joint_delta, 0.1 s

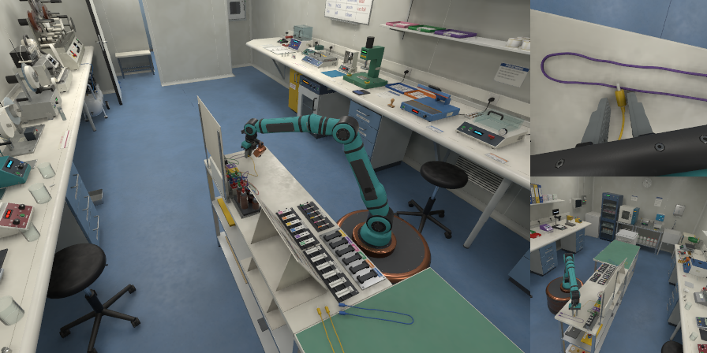R joints 45 24 80 -4 63 -164, 672 -632 16, 11 -19 -97, -87 -50 0, 24. Camera 1104 882 981, -28 -76 -59, -94 35 -1

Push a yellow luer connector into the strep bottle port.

R500500501500499500500
